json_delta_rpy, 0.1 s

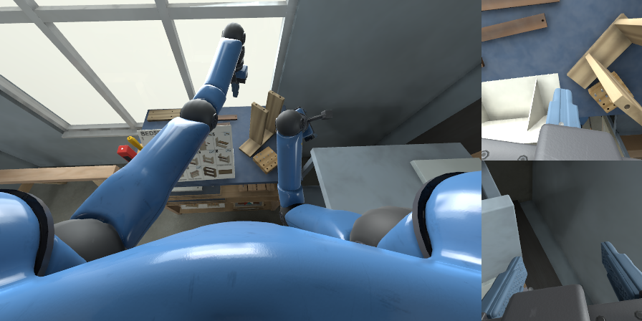R 505 -290 1181, 50 -59 -63, 86 34 37, 94. L 703 -7 1179, 1 0 -100, -28 -96 0, 0. Base. Head -2 62. Camera 85 -7 1677, 47 -2 -88, -4 -100 0

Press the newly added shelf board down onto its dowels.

{"base": {"forward": -9.4, "left": -3.2, "turn_left": 0.0}}
